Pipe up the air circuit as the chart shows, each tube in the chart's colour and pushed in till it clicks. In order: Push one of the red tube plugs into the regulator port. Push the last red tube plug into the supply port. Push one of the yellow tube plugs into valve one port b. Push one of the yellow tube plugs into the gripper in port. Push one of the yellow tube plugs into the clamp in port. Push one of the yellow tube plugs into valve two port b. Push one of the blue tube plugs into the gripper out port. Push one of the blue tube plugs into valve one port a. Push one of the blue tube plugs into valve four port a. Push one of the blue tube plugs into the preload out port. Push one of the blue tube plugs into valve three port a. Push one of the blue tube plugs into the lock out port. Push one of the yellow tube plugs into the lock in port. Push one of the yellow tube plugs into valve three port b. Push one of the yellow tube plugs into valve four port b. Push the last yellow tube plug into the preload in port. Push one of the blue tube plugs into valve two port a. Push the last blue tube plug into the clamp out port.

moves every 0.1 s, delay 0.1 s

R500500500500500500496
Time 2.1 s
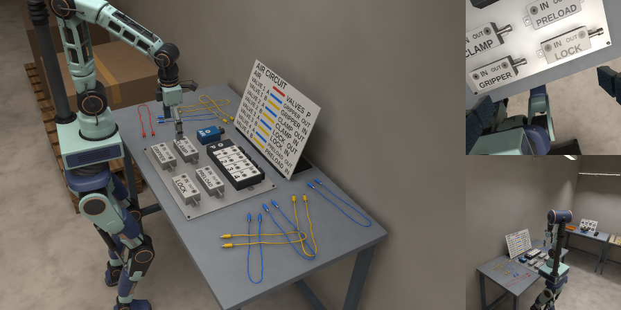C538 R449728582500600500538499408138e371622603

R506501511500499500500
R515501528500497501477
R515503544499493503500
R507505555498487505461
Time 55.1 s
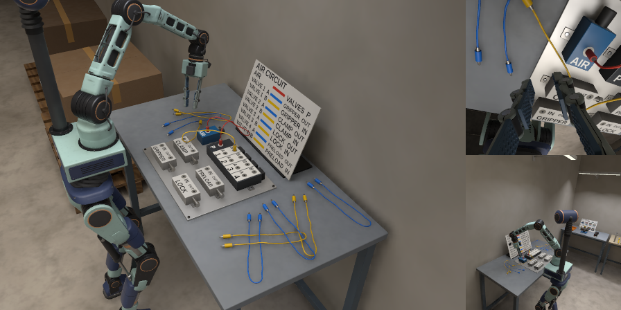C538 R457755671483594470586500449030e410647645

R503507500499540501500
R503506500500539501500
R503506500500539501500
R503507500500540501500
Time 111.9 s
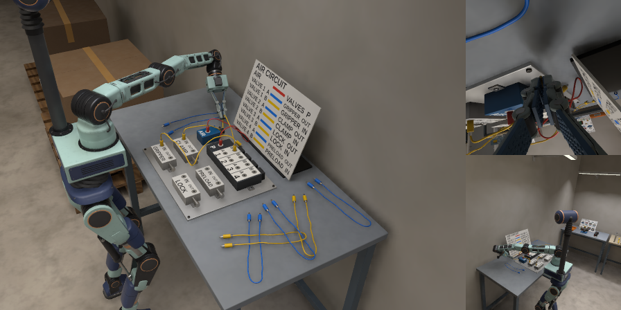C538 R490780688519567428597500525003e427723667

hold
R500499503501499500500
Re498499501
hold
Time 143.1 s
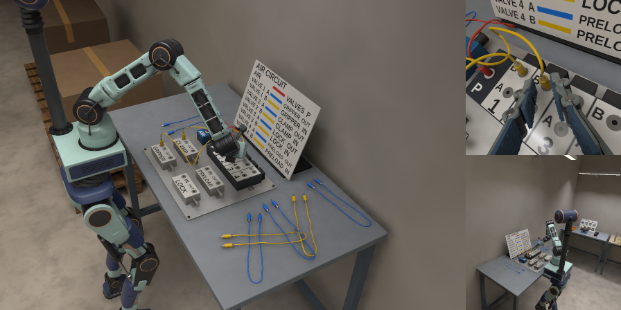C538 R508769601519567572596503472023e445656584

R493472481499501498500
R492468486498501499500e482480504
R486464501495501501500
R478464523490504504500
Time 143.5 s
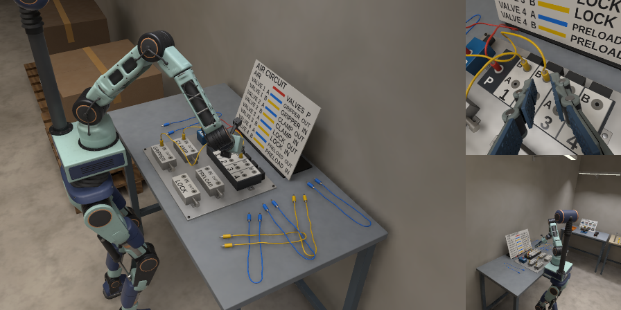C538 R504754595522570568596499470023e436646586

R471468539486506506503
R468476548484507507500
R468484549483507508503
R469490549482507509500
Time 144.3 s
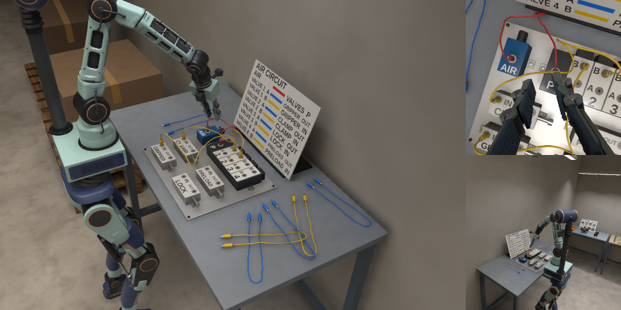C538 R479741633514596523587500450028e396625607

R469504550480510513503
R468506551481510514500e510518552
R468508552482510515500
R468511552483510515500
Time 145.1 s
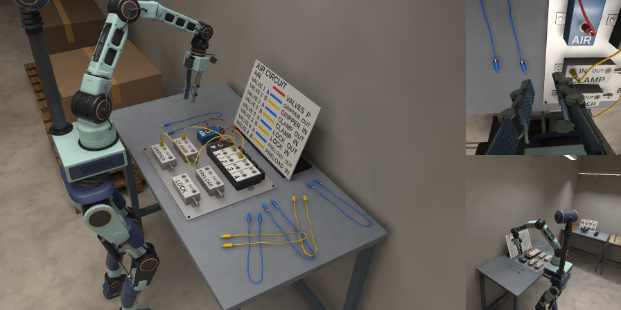C538 R452748677474593473570499428031e407650650

R474536544492506511500
R479541536496504507500
R485542525500503503500
R491540514e504524514
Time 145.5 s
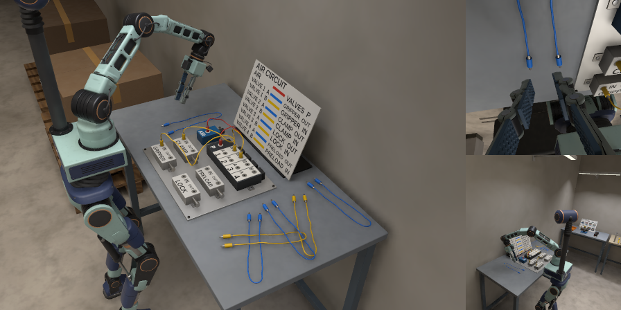C538 R441766695460585465565499424031e413669663

R497531506502501501500e502517509
R500516502
hold
hold
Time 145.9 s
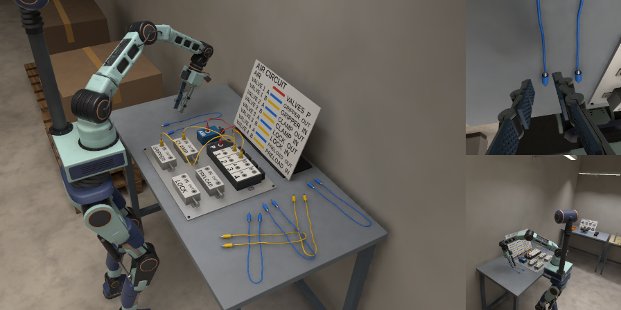C538 R440774697459585466564500423031e413674666

hold
hold
R493504494496503504500
R485509487493507509500
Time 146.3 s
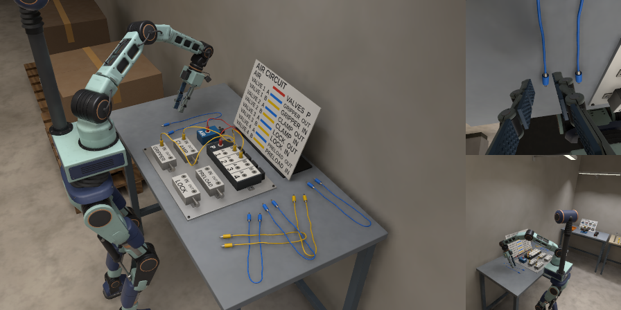C538 R439775696457583465563500422031e414675666

R483514484491510512500
R485514486491510513500
R485518487492509513500
R487519489494508511500
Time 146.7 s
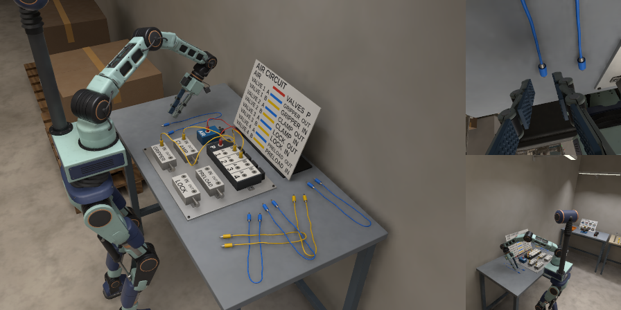C538 R432782689438569463551500414031e421685666

R490518492
R495515496499501502500
R496512498
R499509499
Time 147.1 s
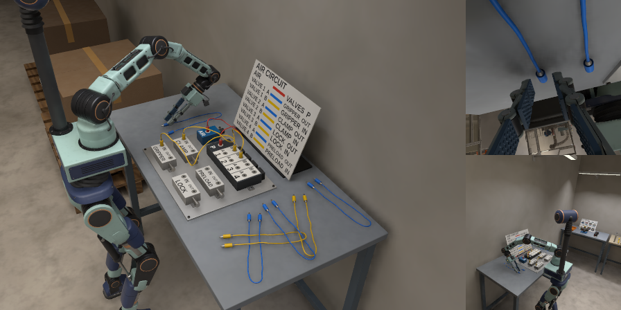C538 R429788687433564463548500412031e423690667

R500505500
hold
hold
R500503500500500499490
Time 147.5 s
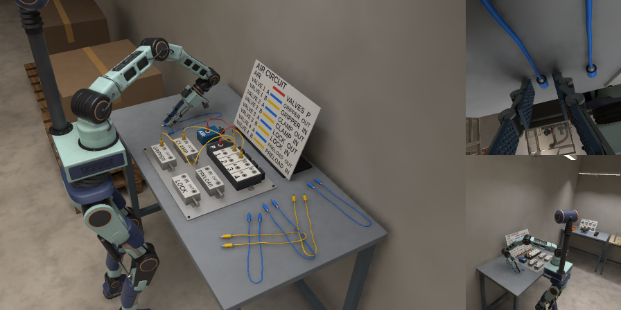C538 R429789687432564463548500412031e423691667

R500503500500500499490
R501503500500500499490
R501503499500500500490
R501502499500500500490
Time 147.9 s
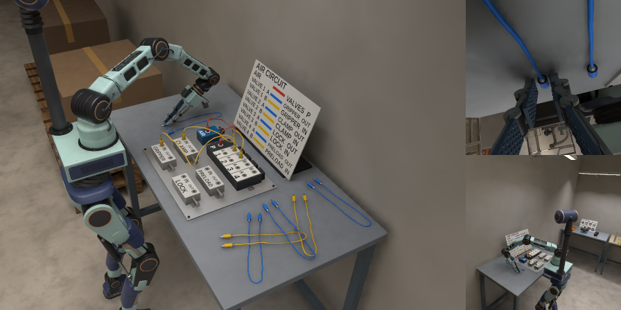C538 R429789687432564463548500412014e424691667

R500502500500500499493
R500502500500500499493
R500502500500500499493
R501493499503495496500
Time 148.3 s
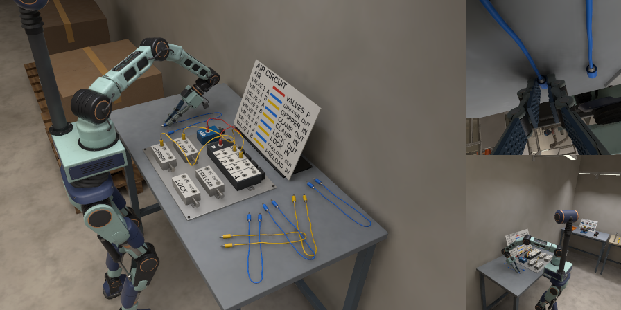C538 R429789687433564463548500412013e423691667

R502477497507487490500
R502465494511479485500
R503462489514474482500
R505466485516472483500
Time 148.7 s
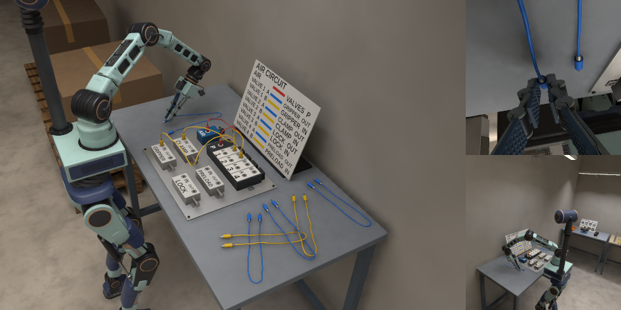C538 R430775684462584460573501432012e409667664

R507470481518471485500e456435466
R507474478520471487500e462438455
R506478477521472489500
R506481477522471491500
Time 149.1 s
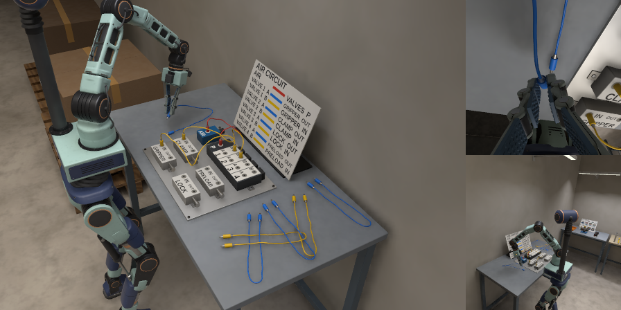C538 R433765674493598480595501469012e394640644

R506483476523471494500
R506484476523473497500
R505487478521476500500
R505490479519477501500
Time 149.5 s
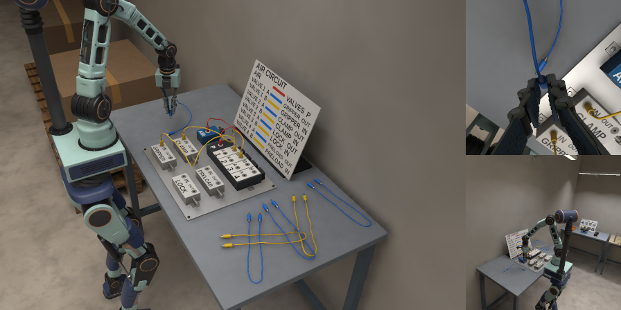C538 R435759664498599512600501508012e391627617

R504491479517479503500
R504492479517479504500
R505492478518478505500
R505491474519476508500
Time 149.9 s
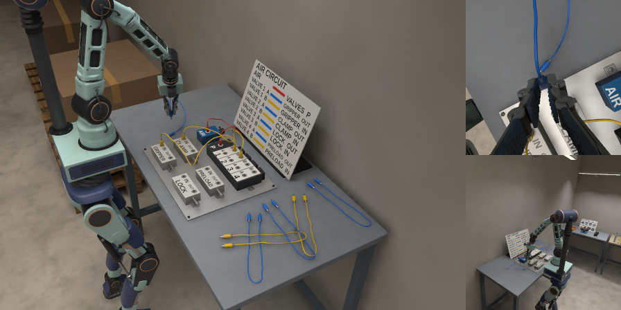C538 R437755654485593535592500539013e393625606

R506491468519474510500
R508491461519474511500
R509492454516477511500
R510495447509486507500
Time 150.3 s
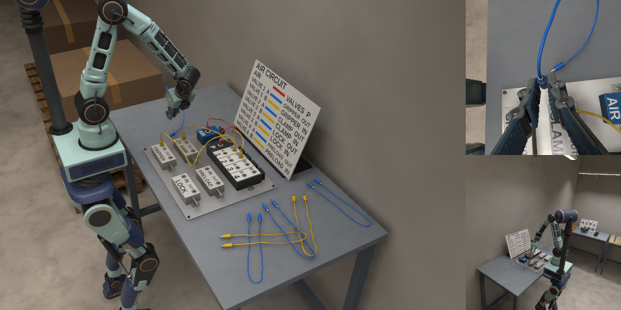C538 R440751637458578547574499567013e410630605

R511499441e522509491
R510505438
R509511441
R505522452
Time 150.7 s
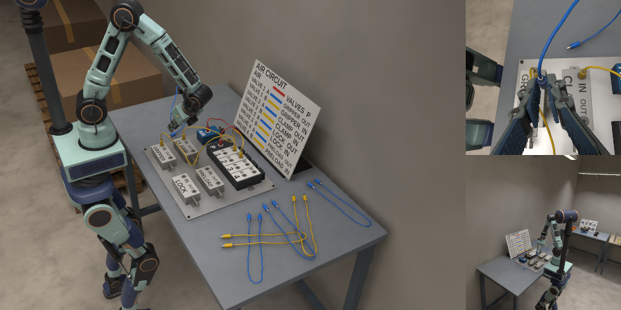C538 R444753614457577547573499569013e419634599

R500532465
R495534485e521513486
R492530499e513509484
R493517504e504503491
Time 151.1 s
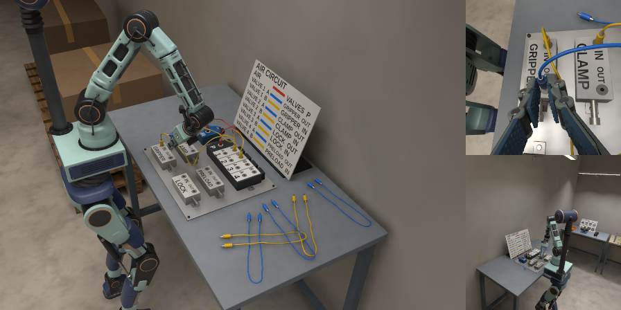C538 R442767606455576547572500569013e429640593

hold
hold
hold
hold
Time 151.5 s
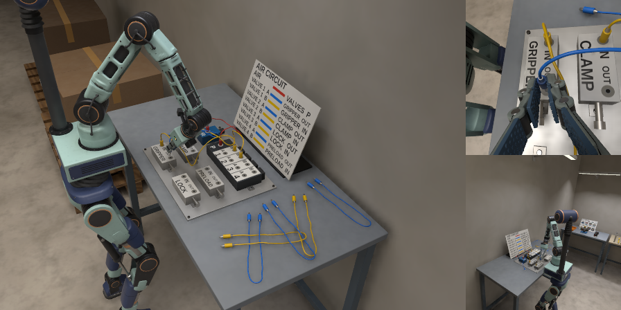C538 R442768606456577546572500569013e429640593

hold
hold
hold
hold
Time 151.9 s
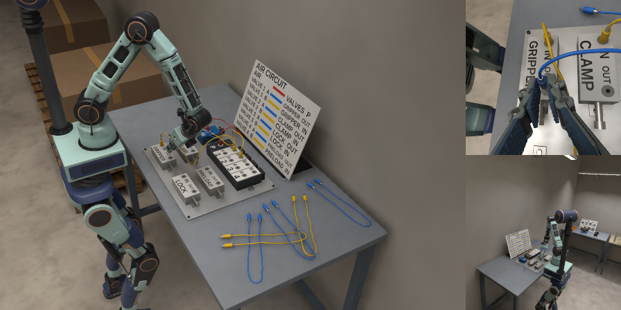C538 R442767606456577546572500569013e429640593

hold
R500505499
R500510499e507505493
R500511499e507505491
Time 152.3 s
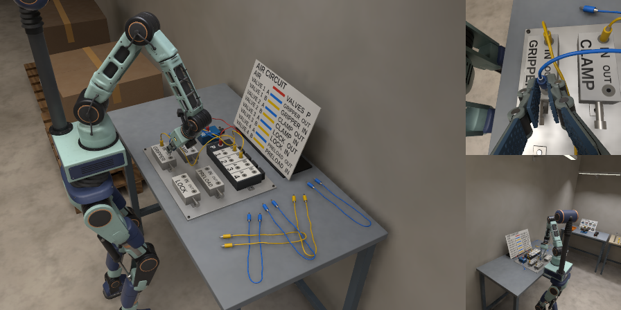C538 R442770606456577546572500569013e431641592

R500508499e504504492
R500507500e503503493
R500507500e503503493
R500506500e503504493
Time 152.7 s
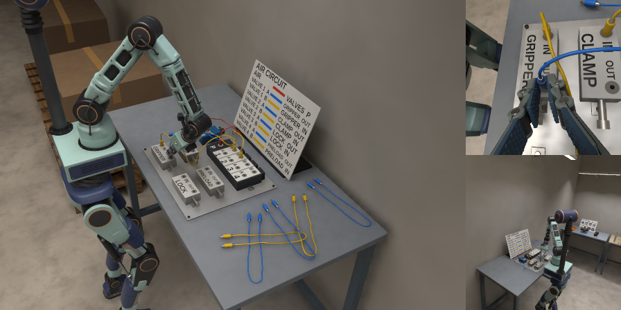C538 R442773606456577546572500569012e432642588

R501507499e504504493
R501508499e504504493
R501508499e503504493
R501509499e502503493
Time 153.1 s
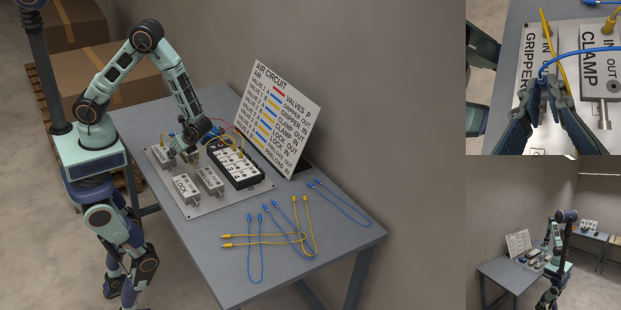C538 R442775606455576547572500569013e434644585

R501509499e502503493
R501507499e502503493
R501508499e502503494
R501508500e501502495
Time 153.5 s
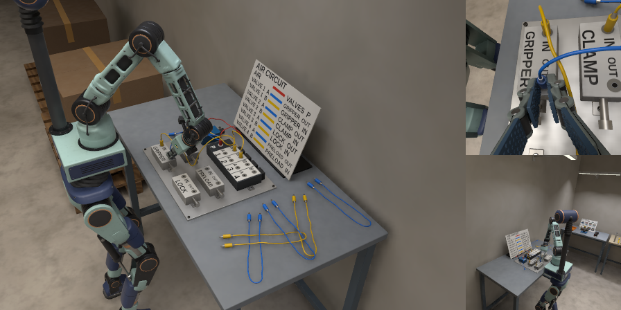C538 R442775606455576547572500569012e434645582

R500508500e500501495
R500508501e499501495
R500507501e499501495
R500505501e498499496
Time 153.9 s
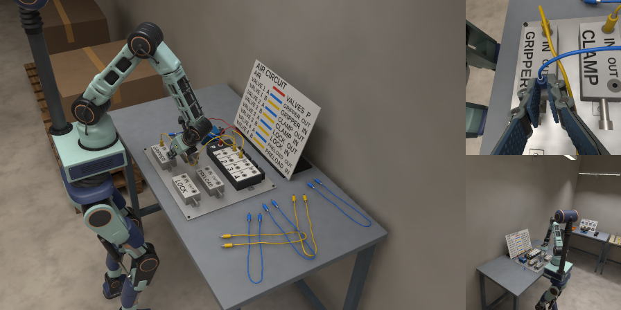C538 R442775606455576547572500569012e433644579

R500502500e497498496
R500500500
R500499500
hold
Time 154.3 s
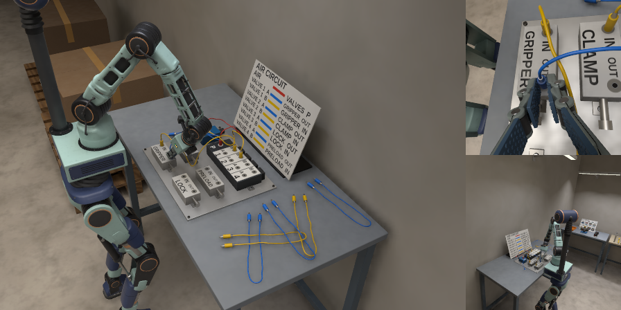C538 R442775606456577546572500569012e432644578

hold
R501499500500500500511
hold
hold
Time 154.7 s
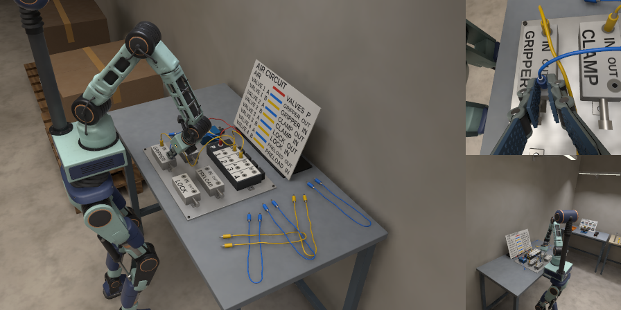C538 R442775606456577546572500569021e432643579

hold
R503495496
R509485490
R514477485
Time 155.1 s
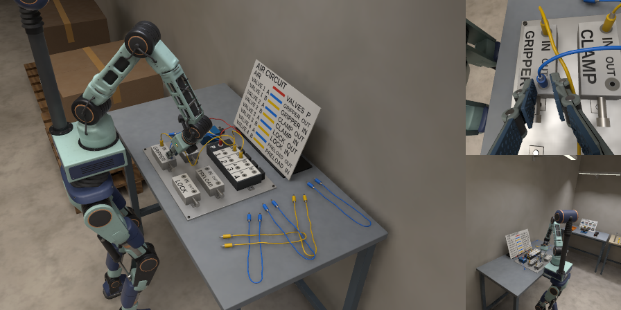C538 R444772604456577546572500569024e430642578

R516475483
R517473487500501500500
R520470494499502499500
R524467508495507497500
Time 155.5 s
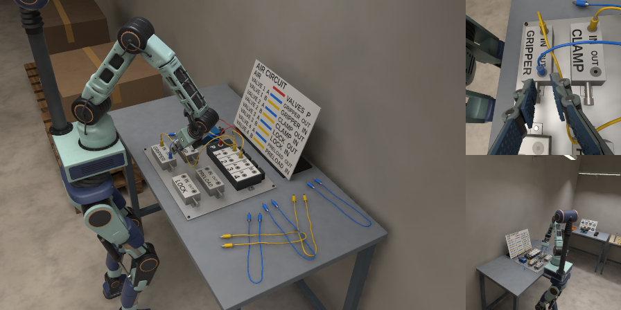C538 R451760599458578546573500568024e425638579

R528467526491514494500
R526470540488520492503
R522475547485523491500
R517481549483524492503
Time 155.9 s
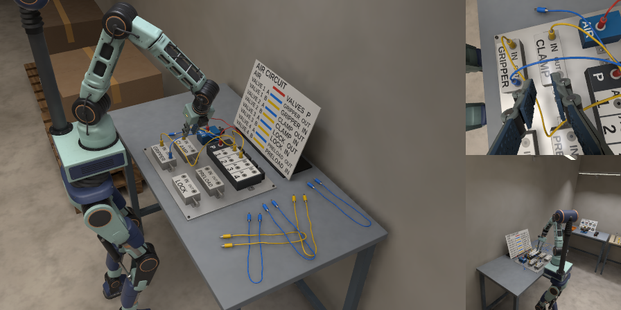C538 R463747614479589540589501546027e409629589

R514486551481526493500
R510490550481526495500
R507493548481526496500
R504495545481525498500
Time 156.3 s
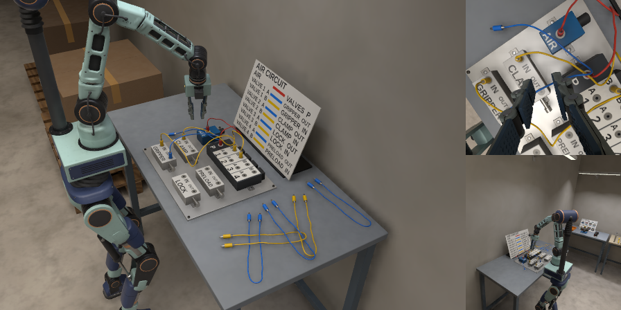C538 R467742638498599513600501505028e399625599

R501498547481525500500
R499502549481527502500
R495506550480527504500
R491510550480527506500
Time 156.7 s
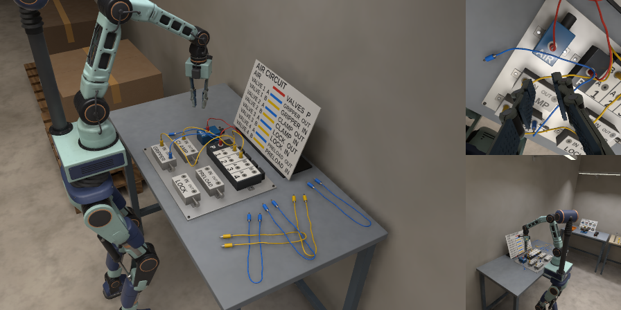C538 R466743659494599485594501467028e409632616

R487517548482527507500
R482524546483526509500
R476531540485524510500
R472539532487522511500
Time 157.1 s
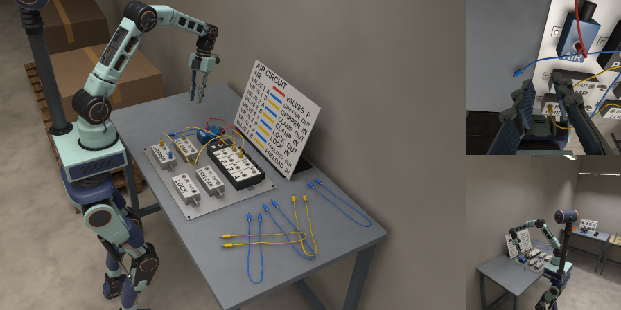C538 R457754678472590466576499435028e423651639

R472544520491518509500
R475545509495512506500
R481541501498506503500
R488532498
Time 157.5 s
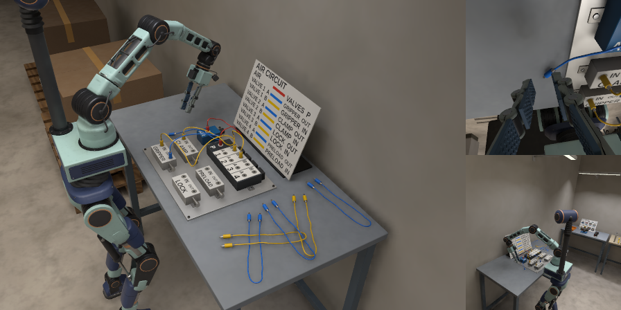C538 R448770682461585464566499425028e428665649

R495518498
R499505499
R500499499501501500500
R500499500
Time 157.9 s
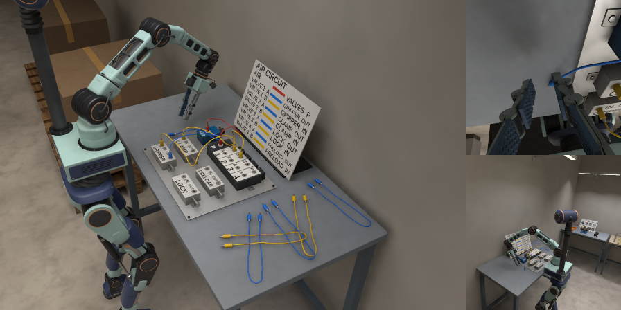C538 R447775681460585465565499424028e429666650

R499500499501502500500
R495503492500508501500
R492505486499516501500
R492506483499520501500
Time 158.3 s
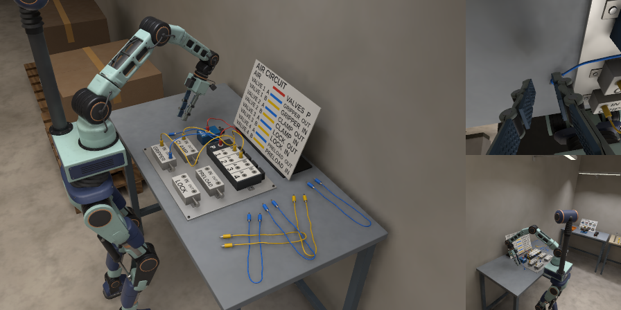C538 R445776678455584470556500417028e430664647

R492505485500521501500
R492506486500521502500
R493506487500522502500
R494507487499522502500
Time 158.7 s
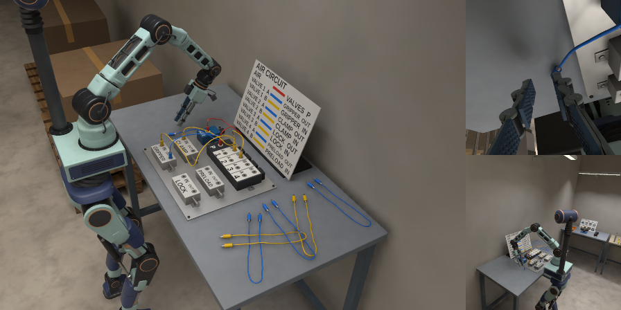C538 R441779671446583488522500403028e432659640

R493509486499521501500
R492512486500519501500
R492515486500515501500
R493515490500508501500
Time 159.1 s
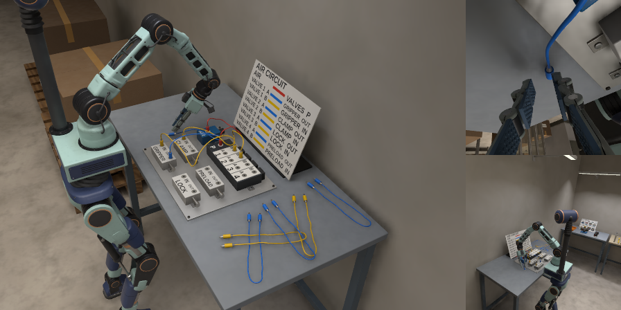C538 R438784666443582501499500400028e434657634

R494515495
R497512498500500500500
R499508499
R500504500
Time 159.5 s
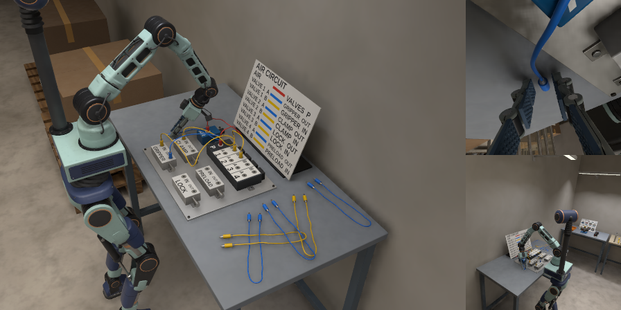C538 R437789664443582502497500400028e436659634

hold
hold
R500503500500500499490
R500503500500500499490
R500503500500500500490
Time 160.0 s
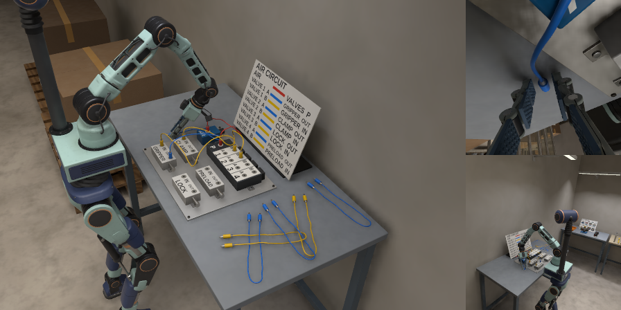C538 R437789664443582502496500400024e436659634

R500503501500500500481
hold
hold
hold
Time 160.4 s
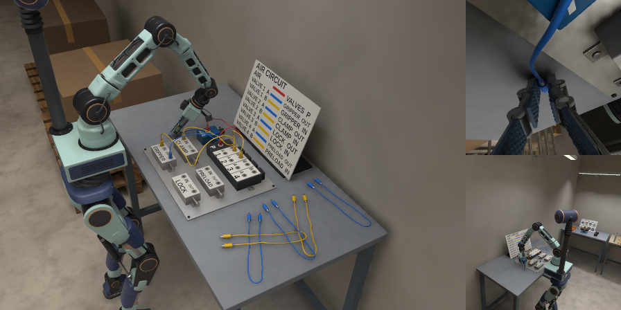C538 R437789664443582502496500400013e436659634

hold
R500498500
R501481499
R502461497500498498500
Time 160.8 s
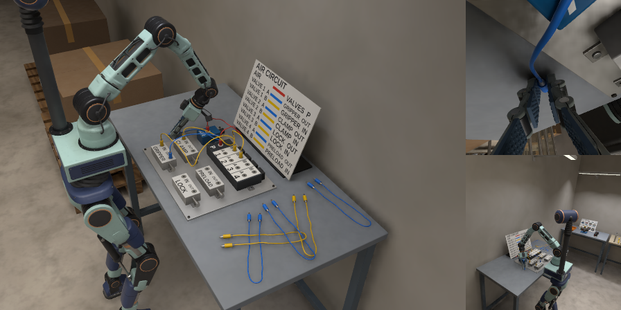C538 R437786665443582502496500400013e435657633

R506449492500494493500
R510445488500489487500
R515449482500486484500
R520452477502483481500
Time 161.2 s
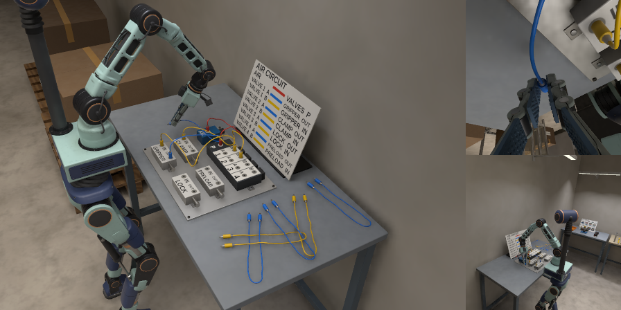C538 R441763659459591497510501401013e418639625

R524458473503482480500
R527463470504482479500
R529470468506482479500
R531474465508481478500
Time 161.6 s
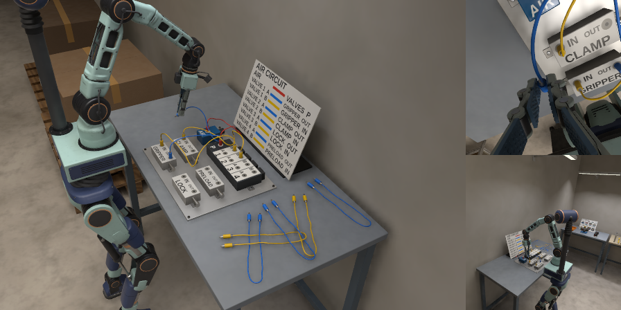C538 R453747647490599497536501407013e399627610

R532480464510481479500
R534485464512481480500
R532492467512483483500
R529497470511485485500
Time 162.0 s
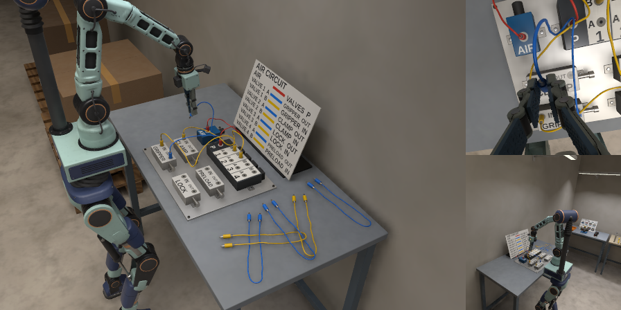C538 R466740632517597515561502421013e386623597

R527501472510487486500
R526505474510488488500
R524508475510488490500
R525513476510488490500
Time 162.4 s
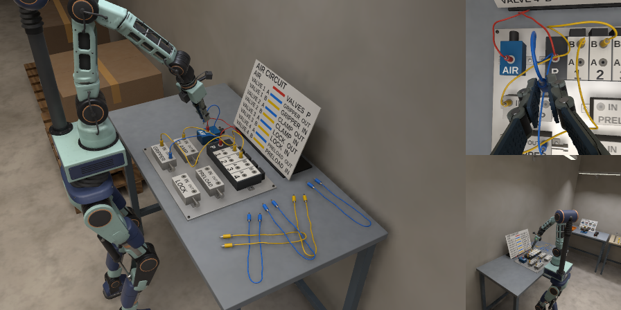C538 R476742621528591532573502432013e390623595

R527520478510489490500
R527527479511489491500
R525534486509491492500e558522485
R520540494506494494500
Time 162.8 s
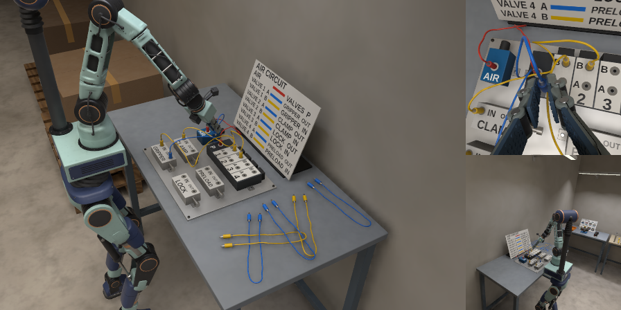C538 R487751612532580550583501445013e412630591

R514538503
R509530510
R504517508
R501506504
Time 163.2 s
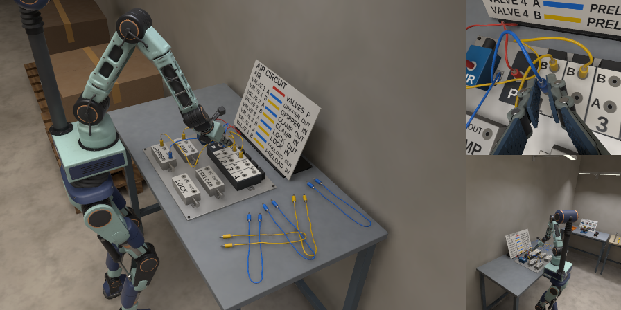C538 R493766613533577554585501448013e426638589

hold
hold
hold
hold
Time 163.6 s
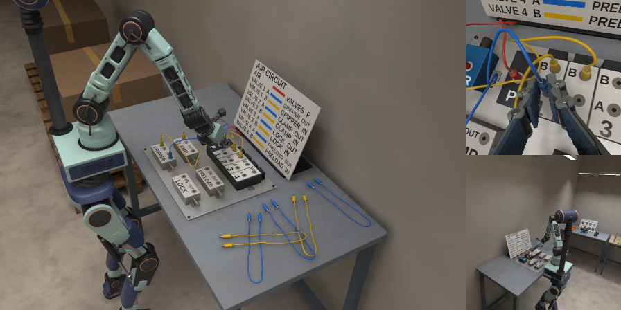C538 R493767613533577554585500448013e426638589

R500505500
R500509500
R500509500
R500507500
